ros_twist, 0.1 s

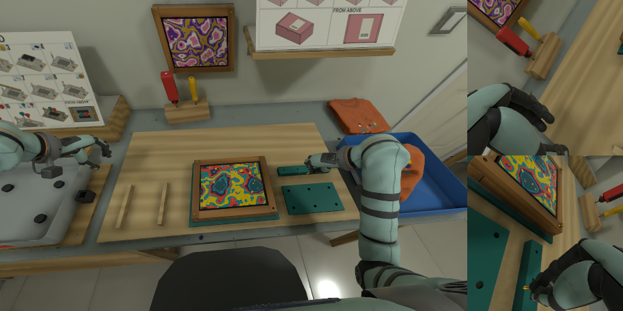R 391 -295 84, 17 -15 -98, 51 86 -4, 0, tips 12 35 104, 18 41 105, 3 43 105. L 425 339 167, 0 0 -100, -94 35 0, 28, tips 13 -19 105, 18 -60 106, 3 -59 105. Base. Camera 126 -6 573, 58 -6 -82, -8 -100 1

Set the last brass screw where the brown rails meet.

right_twist: {linear: {x: -0.117, y: 0.185, z: 0.017}, angular: {x: 0.02, y: -0.05, z: 0.64}}
right_gripper: {position: 0.000}
right_thumb: {thumb_x: 0.000, thumb_y: 0.000, thumb_z: 0.000}
right_index: {index_x: 0.000, index_y: 0.000, index_z: 0.000}
right_middle: {middle_x: 0.000, middle_y: 0.000, middle_z: 0.000}
left_twist: {linear: {x: 0.000, y: 0.000, z: 0.000}, angular: {x: 0.00, y: 0.00, z: 0.00}}
left_gripper: {position: 0.028}
left_thumb: {thumb_x: 0.000, thumb_y: 0.000, thumb_z: 0.000}
left_index: {index_x: 0.000, index_y: 0.000, index_z: 0.000}
left_middle: {middle_x: 0.000, middle_y: 0.000, middle_z: 0.000}
cmd_vel: {linear: {x: 0.000, y: 0.000}, angular: {z: 0.00}}
